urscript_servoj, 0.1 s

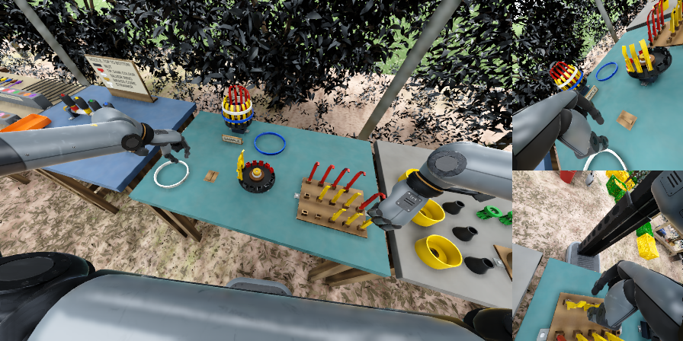R joints 41 112 -54 137 120 -66 -115, 361 -326 150, 33 -6 -94, -76 59 -29, 11, tips 16 27 123, 25 65 124, 6 44 75, -13 40 67. L joints 36 103 -54 124 92 -30 1, 512 331 153, -1 0 -100, -84 55 0, 10, tips 17 -27 124, 25 -65 125, 6 -44 75, -13 -40 66. Torso joints 680. Base. Camera 124 8 619, 61 7 -79, 11 -99 0
servoj([0.7165, 1.9545, -0.9338, 2.3918, 2.0930, -1.1536, -2.0147]) # right
rq_move(227) # right
set_thumb([0.016, 0.027, 0.123]) # right
set_index([0.025, 0.065, 0.124]) # right
set_middle([0.006, 0.044, 0.075]) # right
set_ring([-0.013, 0.040, 0.067]) # right
servoj([0.6341, 1.7995, -0.9435, 2.1652, 1.5974, -0.5288, 0.0140]) # left
rq_move(228) # left
set_thumb([0.017, -0.027, 0.124]) # left
set_index([0.025, -0.065, 0.125]) # left
set_middle([0.006, -0.044, 0.075]) # left
set_ring([-0.013, -0.040, 0.066]) # left
set_torso([0.680])
set_base([0.000, 0.000, 0.0000])

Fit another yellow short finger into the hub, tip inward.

servoj([0.6893, 1.9261, -0.9543, 2.3625, 2.0553, -1.1367, -2.0310]) # right
servoj([0.6345, 1.7984, -0.9434, 2.1650, 1.5958, -0.5300, 0.0155]) # left
set_middle([0.006, -0.044, 0.074]) # left
set_base([0.000, 0.000, 0.0004])
